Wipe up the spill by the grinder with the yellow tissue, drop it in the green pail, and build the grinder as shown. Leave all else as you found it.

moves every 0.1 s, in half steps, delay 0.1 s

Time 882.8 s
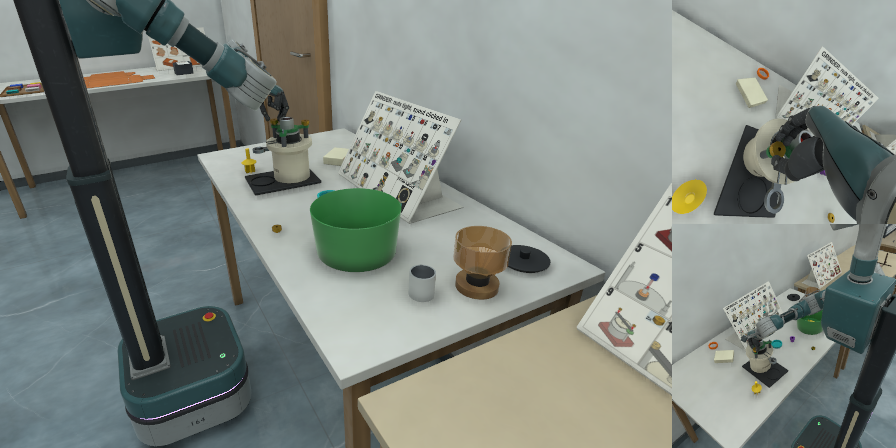C529 R446596611500600500598500519023t516527624i524566626m507565625r490543556l478542551e447555526

R499496498500444500500r500499504l500499503e536474455
R501500497501424502500m499502500r500498507l501498505
R499500498499408503500t499499500r500500504l500499503
R499500498499398503500r500500504l501498503e549444433
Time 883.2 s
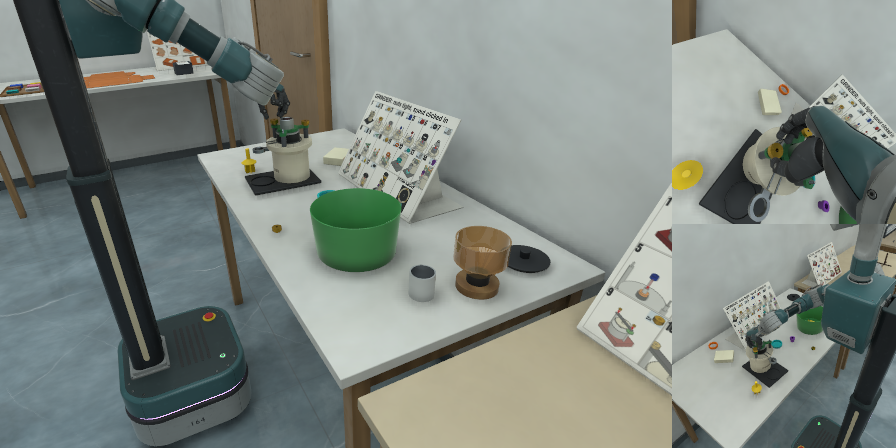C529 R446596611500600499579500561030t516524624i524569626m506570625r490541562l479540555e455549514

R497500499502394504500r500500502l501499503
R500498500502400504500r500500502
R498498501502410504500r500500502l500500502e537424485
R498498501502416504500r500499501
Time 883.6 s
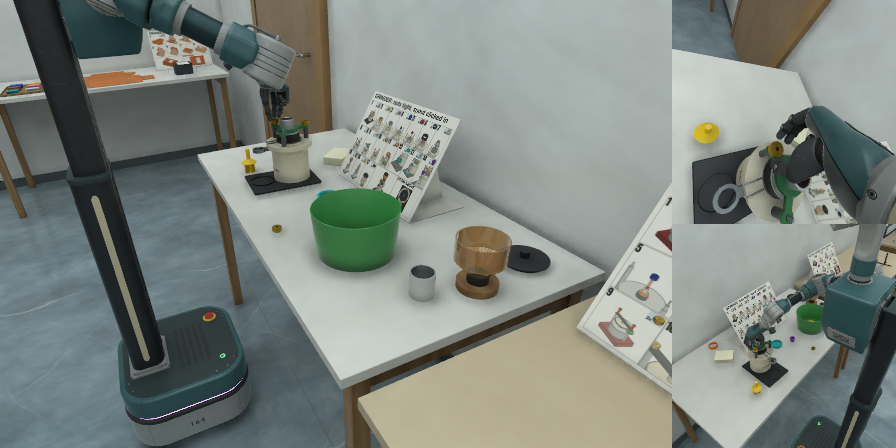C529 R446596610501600499518501598030t515524624i524569626m506569625r490541565l479539558e463535507

R501498502502424504500r500499501
R501498502501428502500
R500498500501428502500
R498498501501424502500
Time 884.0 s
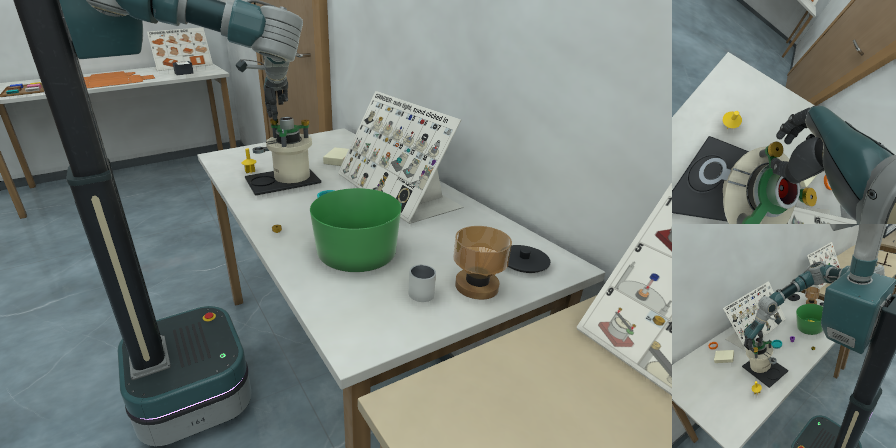C529 R446596610501600500469501595030t515524624i524569626m506569625r490540566l479539559e467527509

R497498504501420502500
R496500502499412503500
R496500502499402503500
R496500502501396502500
